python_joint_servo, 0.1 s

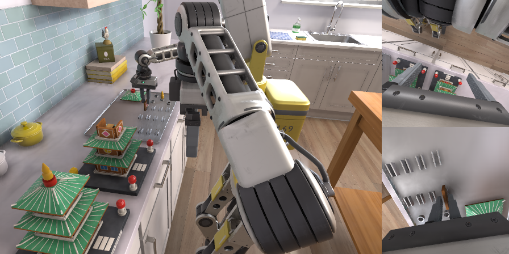R joints 98 72 -103 100 -89 84 -56, 422 -386 963, 0 0 -100, 99 -12 0, 15. L joints 156 70 -98 128 -35 115 -110, 200 259 1233, 0 0 -100, 0 100 0, 110. Torso joints 439. Base. Camera 206 669 1516, -1 -84 -55, -100 -2 4
right.servo_j([1.703, 1.261, -1.801, 1.745, -1.551, 1.464, -0.972])
right.gripper.move(0.015)
left.servo_j([2.727, 1.213, -1.712, 2.237, -0.614, 2.007, -1.917])
left.gripper.move(0.110)
torso.move(0.439)
base.move(0.000, 0.000, 0.000)

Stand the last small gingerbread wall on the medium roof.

right.gripper.move(0.007)
